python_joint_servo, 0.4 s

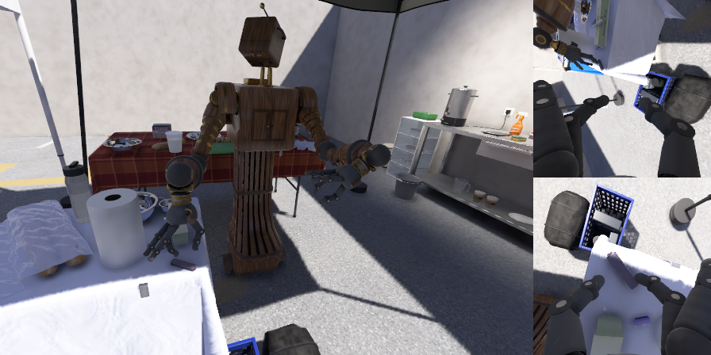R joints 38 24 71 21 -95 59, 690 -440 65, 28 -1 -96, 38 -91 13, 43, tips 0 -35 145, 23 103 129, 0 26 146, -23 102 129. L joints 57 -4 53 53 -107 -64, 691 14 209, -12 -78 -62, -14 63 -76, 43, tips 0 34 145, 23 -99 133, 0 -27 147, -23 -102 129. Torso joints 660. Camera 1336 -409 581, -87 30 -39, 30 95 6
right.servo_j([0.671, 0.413, 1.243, 0.368, -1.652, 1.024])
right.gripper.move(0.043)
right.move_thumb(0.000, -0.035, 0.145)
right.move_index(0.023, 0.103, 0.129)
right.move_middle(0.000, 0.026, 0.146)
right.move_ring(-0.023, 0.102, 0.129)
left.servo_j([1.000, -0.070, 0.923, 0.917, -1.867, -1.113])
left.gripper.move(0.043)
left.move_thumb(0.000, 0.034, 0.145)
left.move_index(0.023, -0.099, 0.133)
left.move_middle(0.000, -0.027, 0.147)
left.move_ring(-0.023, -0.102, 0.129)
torso.move(0.660)

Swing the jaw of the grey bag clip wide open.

right.servo_j([0.785, 0.482, 0.944, 0.705, -1.594, 0.471])
right.gripper.move(0.028)
right.move_thumb(0.000, -0.024, 0.144)
right.move_index(0.023, 0.100, 0.131)
right.move_middle(0.000, 0.015, 0.144)
right.move_ring(-0.023, 0.100, 0.131)
left.gripper.move(0.028)
left.move_thumb(0.000, 0.027, 0.145)
left.move_index(0.023, -0.101, 0.130)
left.move_middle(0.000, -0.022, 0.145)
